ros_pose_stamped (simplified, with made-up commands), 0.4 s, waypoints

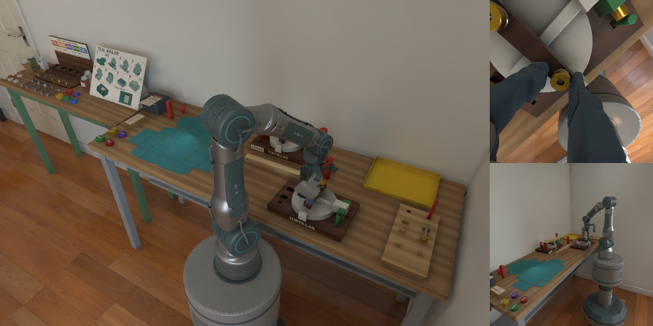R 323 -105 105, -5 -3 -100, -83 -56 6, 33. Base. Camera -508 -497 987, 60 50 -62, 63 -78 -2
pose: {position: {x: 0.3227, y: -0.1049, z: 0.1053}, orientation: {x: 0.883, y: -0.469, z: -0.013, w: 0.025}}
gripper: {position: 0.0328}
base: {forward: 0.0000, left: 0.0000, turn_left: 0.000}

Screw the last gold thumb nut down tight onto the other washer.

pose: {position: {x: 0.3236, y: -0.1051, z: 0.1053}, orientation: {x: 0.895, y: -0.446, z: -0.011, w: 0.026}}
gripper: {position: 0.0000}
base: {forward: 0.0001, left: -0.0001, turn_left: 0.000}
